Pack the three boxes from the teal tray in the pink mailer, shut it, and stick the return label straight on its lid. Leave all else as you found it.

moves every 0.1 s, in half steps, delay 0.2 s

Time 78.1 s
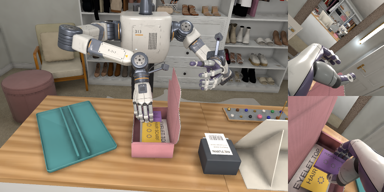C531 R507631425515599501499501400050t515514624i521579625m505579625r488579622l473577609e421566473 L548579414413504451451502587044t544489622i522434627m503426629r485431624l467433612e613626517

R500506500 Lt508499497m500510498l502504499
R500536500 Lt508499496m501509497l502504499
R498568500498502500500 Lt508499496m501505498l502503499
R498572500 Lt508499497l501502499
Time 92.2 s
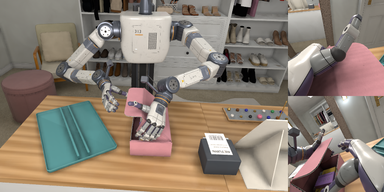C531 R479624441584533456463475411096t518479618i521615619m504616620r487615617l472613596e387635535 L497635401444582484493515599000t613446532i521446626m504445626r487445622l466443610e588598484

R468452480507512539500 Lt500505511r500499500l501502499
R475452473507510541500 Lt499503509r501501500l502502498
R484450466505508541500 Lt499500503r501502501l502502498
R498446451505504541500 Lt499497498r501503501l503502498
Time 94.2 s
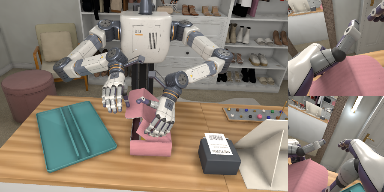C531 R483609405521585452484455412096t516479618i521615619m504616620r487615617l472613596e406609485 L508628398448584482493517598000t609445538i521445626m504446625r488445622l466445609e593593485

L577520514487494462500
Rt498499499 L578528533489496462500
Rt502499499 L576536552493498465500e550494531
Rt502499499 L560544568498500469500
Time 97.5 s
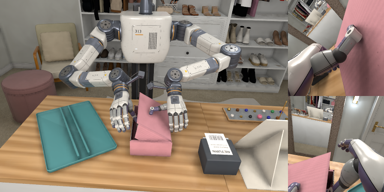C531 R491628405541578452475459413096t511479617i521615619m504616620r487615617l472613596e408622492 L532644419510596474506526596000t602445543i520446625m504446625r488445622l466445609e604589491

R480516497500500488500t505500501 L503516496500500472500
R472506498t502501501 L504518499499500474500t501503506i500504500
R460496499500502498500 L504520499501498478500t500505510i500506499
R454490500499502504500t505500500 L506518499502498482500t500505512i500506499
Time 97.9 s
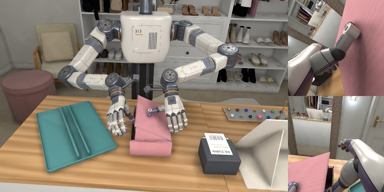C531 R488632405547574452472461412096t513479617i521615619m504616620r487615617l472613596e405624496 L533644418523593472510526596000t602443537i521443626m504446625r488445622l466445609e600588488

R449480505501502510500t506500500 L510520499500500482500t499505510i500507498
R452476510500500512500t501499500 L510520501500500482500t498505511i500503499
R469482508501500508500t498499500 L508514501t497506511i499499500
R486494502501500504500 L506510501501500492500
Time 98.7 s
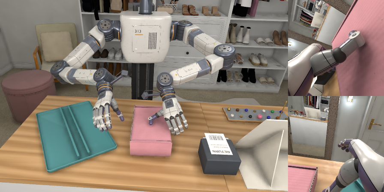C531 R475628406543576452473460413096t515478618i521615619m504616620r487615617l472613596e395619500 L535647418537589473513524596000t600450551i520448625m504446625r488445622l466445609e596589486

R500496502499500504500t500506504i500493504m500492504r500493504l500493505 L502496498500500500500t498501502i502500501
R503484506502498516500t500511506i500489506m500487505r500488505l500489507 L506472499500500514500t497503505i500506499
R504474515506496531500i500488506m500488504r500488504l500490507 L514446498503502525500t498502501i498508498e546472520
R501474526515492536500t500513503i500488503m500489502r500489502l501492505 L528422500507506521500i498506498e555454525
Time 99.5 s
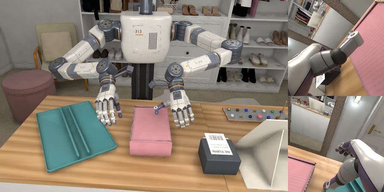C531 R475624410529586458484461409091t515493624i521599626m504600625r487600622l472600605e395612495 L539637418526593475513522597000t597450549i521448624m504446625r488445622l466445609e605582490

R489502541529484528500t500512500i500489500m500488500r500488500l500488502 L540448501516522474500e513454512
R488500543529486528500t500511500i500489500m500488500r500488500l500486501 L542448504516522474500e514456514
R491502539527486526500t500511500i500488500m500488500r500489500l500489500 L538452503515520476500e509460511
R495500526518490517500t500511500i500495500m500495500r500495500l500491500 L522468501510512483500
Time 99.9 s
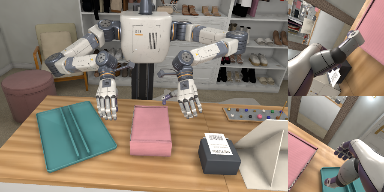C531 R472625419512597479502478402064t515504625i521583626m504581625r487581622l473587609e394604492 L548624419536591481531508595000t597450549i521446626m504446625r488445622l466445609e610572493

Rt500511500i500494500m500496500r500496500l500497500 L508488499
Rt500510500l500496500
Rt500506499i500493499m500496499
Rt500504500i500499500m500499500
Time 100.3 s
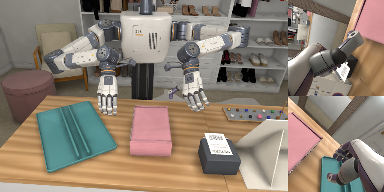C531 R470625426501600492511491401040t515517625i521573626m504571625r488572622l473574610e394601490 L553617420545588484540497592000t597450549i521446626m504446625r488445622l466445609e611566495

Rt500509498i500496499m500498499 Lt501502505i501496501m500499501
Rt501518496i500492498m500496499 Lt502516524i501483503m500490503r501504497l501501499
Rt502526491i500487496m500493498 Lt490533547i502465502m500475504r502516481l506510492
Rt502520493 Lt463544559i502461499m501464502r503519460l513519474
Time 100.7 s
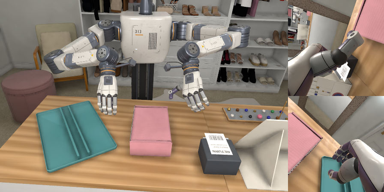C531 R470625425501600492510492401028t515525624i521568625m504569625r488570622l473572609e394601490 L553617420545588484539497592000t598451550i521445626m504446625r488445622l466445609e611566495

Lt429543550i501471497m502465499r501507455l511514461
Rt501504499 Lt432529527i501482496m502472496r501499470l507503464
Lt451513508i500491498r500498487l501497478
Lt481504500r500500497l500498492
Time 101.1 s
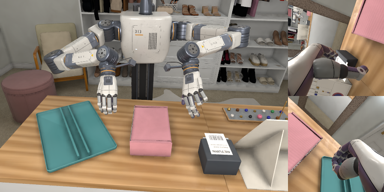C531 R470625425502600492510492401000t517547617i521557622m504562623r488570622l473572609e394601490 L553617420545588484539497592065t577491607i523407627m504415629r490464590l475463590e611566495

Lt492501499r500499496l500499497
Rt498476506i500512503m500508502
Ll500500499
Rm500506502
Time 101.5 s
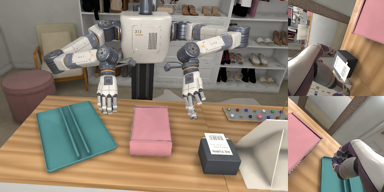C531 R470625425502600492510492401000t517548618i521558622m504562623r488570622l473572609e394601490 L553617420545588484539497592096t517512623i523394624m506394625r490461568l479461561e611566495

Rt500493502
hold
hold
R494498501 L497502508506516499500t500483502i500513501m500511500
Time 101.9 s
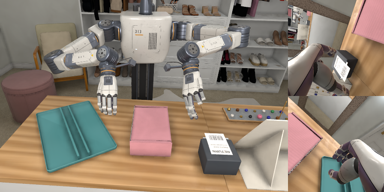C531 R470625425502600492510492401031t515524624i521569625m504569625r488570622l473572609e394601490 L553617420545588484539497592096t515512623i523394624m506394625r490460566l479461560e611566495

R490498503 L494504517510530497500t500482502i500515501m500512500
R486496502 L491504521513538496500t500485501i500513500m500512500
R485496504 L491504521513538496500t500488500i500511500m500512500
R486496502 L491506521515538494500t500487500i500512500m500512500
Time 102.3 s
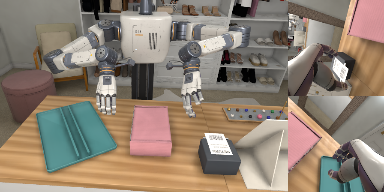C531 R469625426502600492510492401031t515524625i521569625m504569625r488570622l473572609e394600491 L552618422544588482551492586076t515497625i523408625m506404625r490460566l479461560e612566496

R486498502 L491506521515538494500t500485500i500512500m500512500
R486496502 L491506521515538494500t500489500i500512500m500512500
R485496504 L491504521515538496500t500492500i500510500m500512500e507494507
R487496504 L491506519515538496500t500498500i500505500m500505500
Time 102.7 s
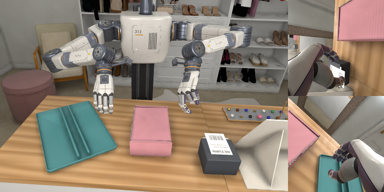C531 R466624426502600492510492401031t515524625i521569625m504569625r488570622l473572609e392600492 L550619425543588479570482569046t515481625i523422625m506419625r490460566l479461560e615566498

R487498504 L493504519513538496500t500498500i500503500m500505500
R486498502 L495506520513540494500t500498499i500502499m500502499
R486498502 L500506518513540492500t501492498i500505499m500504499r500499498l500500498
R485496504 L502506516511538491500t501500500i501500500m500502500r500499500l501500500
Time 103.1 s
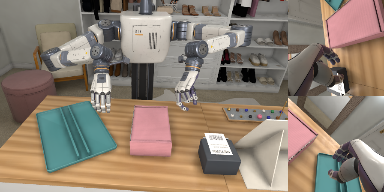C531 R463623427502600492510491401031t515524625i521569625m504569625r488570622l473572609e389599494 L549620429540589476585475547032t515477625i523430625m506428625r490460566l479461560e616566499

R485496504 L506506515509538491500t500502501
R486496502 L512506514510538489500l500500501
R486496502 L517506512508538487500i500499500
R488496502 L520506513506540487500e502496502
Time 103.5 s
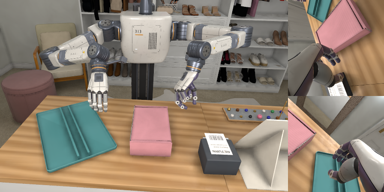C531 R460623427502600492510491401031t515524625i521569625m504569625r488570622l473572609e387598496 L549621432538588472592467521029t515475624i524431625m506431625r490459566l479461559e616567499

R485496504 L523506511506540487500
R485496504 L525504509506538487500
R485496504 L527506510504538484500
R488496502 L527506510504538484500
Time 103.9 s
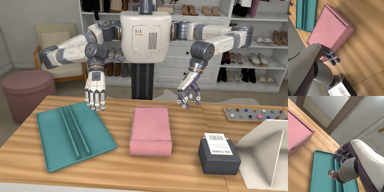C531 R458622428502600492510492401031t515524625i521569625m504569625r488570622l473572609e385598498 L553622434538586466591458495030t515476625i524431625m506431625r490459566l479461560e617567500

R488496502 L525506509504538484500
R486496502 L525506507504538486500
R485496504 L526506505502538486500
R485496504 L524506503502538486500
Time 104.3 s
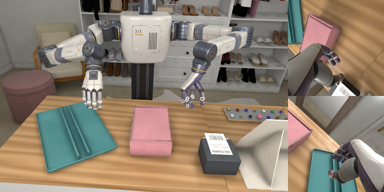C531 R455621429502600492510491401031t515524625i521569625m504569625r488570622l473572609e384597500 L558623436537583458582450471030t515476625i524431625m506431625r490459566l479461560e618568501

R488498502 L522506499500538486500e502496502
R486498502 L523508495498538486500e502496502
R486498502 L522506489496538485500e503494504
R485496504 L520506485494538487500
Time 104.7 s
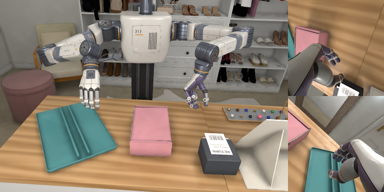C531 R452620429502600492510491401031t515524625i521569625m504569625r488570622l473572609e382596502 L563624436532580450566443452030t515476625i524431625m506431625r490459566l479461560e619568502

R487496504 L518506482494538487500
R485496504 L519508480492538487500
R486496502 L519508478492538487500
R486496502 L519506478491538489500
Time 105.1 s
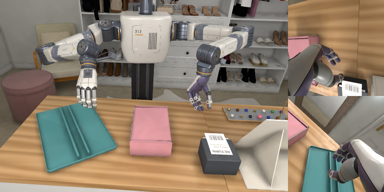C531 R450620430502600492510491401031t515524625i521569625m504569625r488570622l473572609e380595504 L566625433524575439547436439030t515476625i524431625m506431625r490459566l479461560e619568502

R486496502 L519506478491538489500
R485496504 L521506479491540489500
R485496504 L521508477490540487500
R487498504 L519516476490538487500e507504507
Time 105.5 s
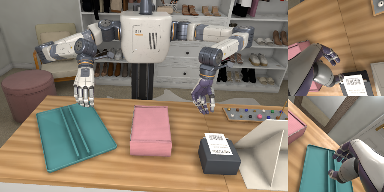C531 R447619430501600492510491401031t515524625i521569625m504569625r488570622l473572609e378594506 L570626428513570430525429434030t515476625i524431625m506431625r490459566l479461560e620569503

R486498502 L518530474487536488500e505506505
R486498502 L514560472483526492500
R488496502 L508584473480516495500
R492498501 L502568484486506498500
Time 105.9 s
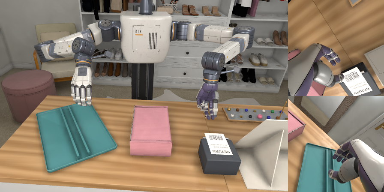C531 R444618431502600492510491401031t515524625i521569625m504569625r488570622l473572609e376594508 L573630423500564423502423436030t515476625i524431625m506431625r490459566l479461560e621570504

L501530494
L500502500498500500500
hold
R500500502
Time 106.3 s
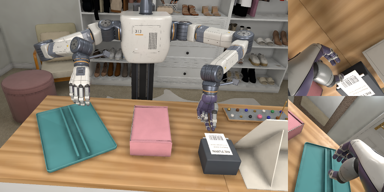C531 R443618431502600492510492401031t515524625i521569625m504569625r488570622l473572609e375593510 L573641420497558418498418442030t515476625i524431625m506431625r490459566l479461560e622575504

L499504492496500501500
L497508475488502500500
L495510465484502500500
L495506463486500500500
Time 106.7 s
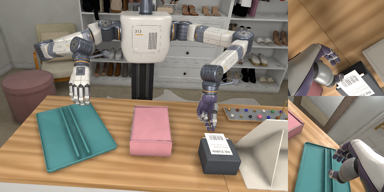C531 R443618431502600492510492401031t515524625i521569625m504569625r488570622l473572609e375593510 L573640420497557418498418443030t515476625i524431625m506431625r490459566l479461560e622575504

L496502467490500501500
L498502469492500501500
L499502478
L500500488
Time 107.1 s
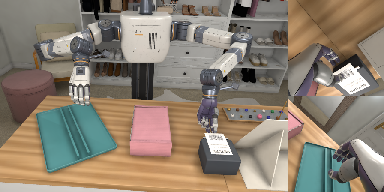C531 R443618431501600492510492401031t515524625i521569625m504569625r488570622l473572609e375593510 L573641412497549413498413451030t515476625i524431625m506431625r490459566l479461560e620577502

hold
hold
L500500500498500500500t500493499i500504500m500505500
hold
Lt500494500i500504500m500505500
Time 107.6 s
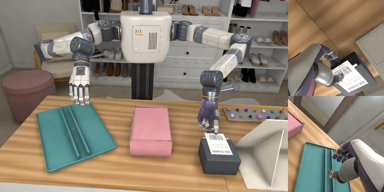C531 R443618431502600492510492401031t515524625i521569625m504569625r488570622l473572609e375593510 L572642410497547412498412453030t515476625i524431625m506431625r490459566l479461560e619578501

Lt500497500i500504500m500505500
Lt500497500i500504500m500505500
Lt500496500i500504500m500505500
Lt500496500i500505500m500505500
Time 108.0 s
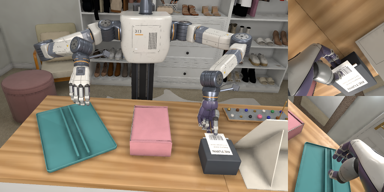C531 R443618431502600492510492401031t515524625i521569625m504569625r488570622l473572609e375593510 L572642409497547412498412453018t515469624i524435625m506437625r490459566l479461560e619578501

Lt500496500i500505500m500505500
Lt500496500i500505500m500505500
Lt500496500i500505500m500505500
Lt500498500i500505500m500504500
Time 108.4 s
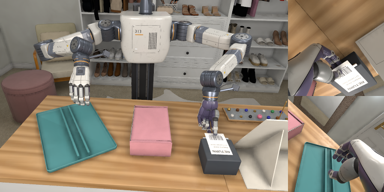C531 R443618431502600492510492401031t515524625i521569625m504569625r488570622l473572609e375593510 L572642410497547412498412453006t515464624i524442625m506444625r490459566l479461560e619578501

Lt500501500i500505500
Lt500496499i499501500m500502499
Lt500491497i499501498m500503497r500500498l500500498
Lt501487496i498503498m500505497r500500497l501500497
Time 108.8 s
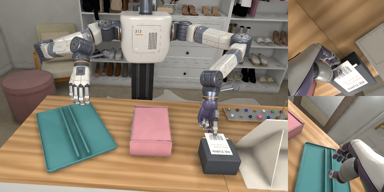C531 R443618431502600492510491401031t515524625i521569625m504569625r488570622l473572609e375593510 L572642410497547412498412453001t515463625i524448626m506448626r490459566l479461560e619578501

hold
Lr499500497l501499497
Lt501490497r499500497
Ll500500498
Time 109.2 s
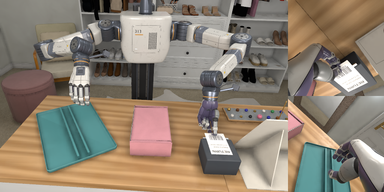C531 R443618431502600492510492401031t515524625i521569625m504569625r488570622l473572609e375593510 L572641409497547412498412453000t515461624i523448625m507448625r491459563l479461557e619578501

Lr500500497l500500498
Ll500500498
hold
Rt500507500i500489500m500489500r500489500l500489500 L502492502r500499497l500499498
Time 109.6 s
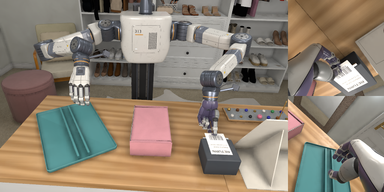C531 R443618431502600492510492401031t515524625i521569625m504569625r488570622l473572609e375593510 L572642409497547412498412453000t515461624i523448625m507448625r490460560l479460554e619578501

L501476506
Rt500506500i500495500m500494500r500494500l500494500 L501456510502500500500
Rt500505500i500497500m500497500r500497500l500497500 L500442514t500490496i500504498m499506497r500499499l500499499e511468511
Ri500499500m500499500 L502432516504496501500
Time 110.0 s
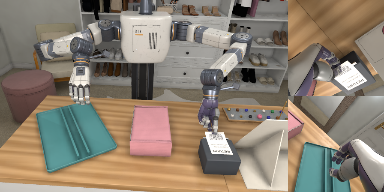C531 R443618431502600492510492401015t515530625i521560625m504560626r487561622l473562610e375593510 L572639410497547412498412453000t516460624i523448625m507449625r490459557l478459552e619577502

Rt500506498i500496499m500497499 L504432519504488501500
R500502500t500502500i500499500m500499500 L505444521506478501500
R500500500t500501500 L509466523504468501500
L509486525502460500500
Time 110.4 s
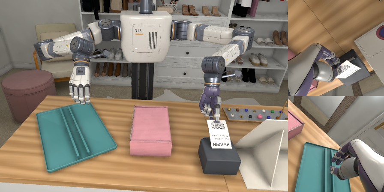C531 R443618431502600492510492401008t515536624i521558625m504558625r487559622l473561610e375592510 L573627414501549413501413451000t515460624i523448624m506449625r490458556l478458551e621571503

L509496525500458500500
L509500523500458500500
R500500500 L511500524500458500500e491492493
L511500522500458500500e487486490
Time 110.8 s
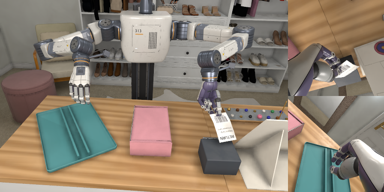C531 R443618432502600492510492401008t515535624i521559626m504558626r487559622l473561610e375592510 L576624419523550417514414452000t515460624i524448624m506449625r490458556l478458551e620569503

L511500524500458500500e487488490
R500500502500502502500 L509500521500458500500e489494490
R500500502 L511502524502460500500
L511500522502458500500
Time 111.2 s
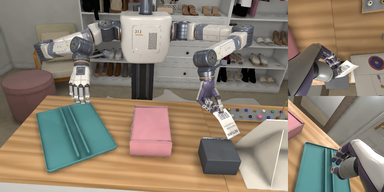C531 R443618432501600492510492401008t515535624i521559626m504558626r487559622l473561610e375593510 L579624424545550426527414457000t515460624i524448624m506449625r490458556l478458551e618567502

L513500522502458500500
L511500522500458500500
L511500522500458500500
L512502520500458500500
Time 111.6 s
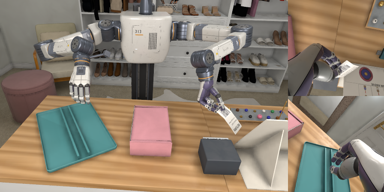C531 R443618432501600492509492401008t515535624i521559626m504558626r487559622l473561610e376593509 L582624428563551442538414466000t515460624i524448624m506449625r490458556l478458551e616567500

L513502520500458500500
L513500520500460500500
R502500502 L513498520500458500500
L510500519502458500500
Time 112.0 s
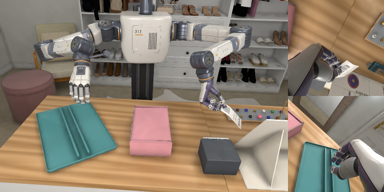C531 R443618432501600492510492401008t515535624i521559626m504558626r487559622l473561610e376593509 L585624433577551462546414478000t515460624i524448624m506449625r490458556l478458551e615567498

L506500519500458500500e491496493
L502500518500460500500
L498500518500458500500
L490500517500458502500
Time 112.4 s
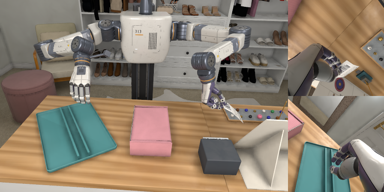C531 R443618432501600492510492401008t515535624i521559626m504558626r487559622l473561610e376593509 L587624438585551485550414491000t515460624i524448624m506449625r490458556l478458551e614568497

L484500516500458500500
L476500515500458500500
L472502516500460500500
R500500502 L466500516500460500500
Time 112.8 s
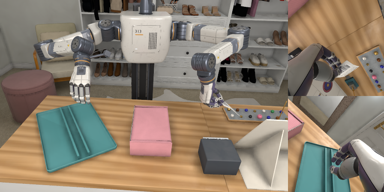C531 R443618432501600492510492401008t515535624i521559626m504558626r487559622l473561610e375593509 L585624442585551509551414506000t515460624i524448624m506449625r490458556l478458551e611568495

L466500516500460500500e480494487
L466500514500460500500e476480487
L466500514500458502500e479480489
L472500510500466502500
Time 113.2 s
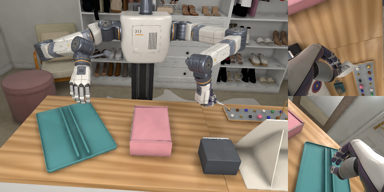C531 R443618432501600492510492401008t515535624i521559626m504558626r487559622l473561610e375593510 L578624446580552532548414519000t515460624i524448624m506449625r490458556l478458551e607569492

L485500506
L496500503500494500500
hold
hold
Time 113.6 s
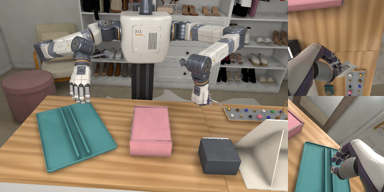C531 R443618432501600492510492401008t515535624i521559626m504558626r487559622l473561610e375593510 L573624448572552546544415528000t515460624i524448624m506449625r490458556l478458551e604567490

L487500504500486500500
L474500511500470500500
L466500516500460500500
L466500516500458500500
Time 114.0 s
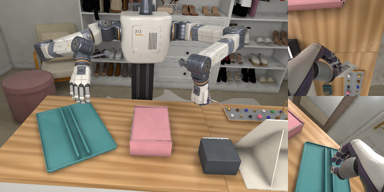C531 R443618432501600492510492401008t515535624i521559626m504558626r487559622l473561610e375593510 L572624449569552550542415530000t515460624i524448624m506449625r490458556l478458551e604567490

R500500502500502500500 L468500516500458500500
L468500516500458500500
L467502518500458500500e500500500
L467500518500458500500
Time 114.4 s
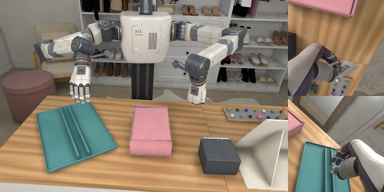C531 R443618432501600492509492401008t515535624i521559626m504558626r487559622l473561610e375593510 L564624453553552567532415541000t515460624i524448624m506449625r490458556l478458551e602568489

L467500518498458500500
L467500518498458502500
L469500518500458502500
L469500518500458502500
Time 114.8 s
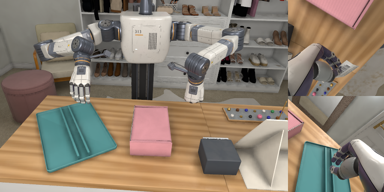C531 R443618433501600492509492401008t515535624i521559626m504558626r487559622l473561610e375593510 L557624457532553579519415549000t515460624i524448624m506449625r490458556l478458551e603568489

R502500500 L468500514500458500500
R506502501 L468500510500458500500
R518504498 L473500494500460500500e504500503
R529506496 L472500480500458500500e498496500
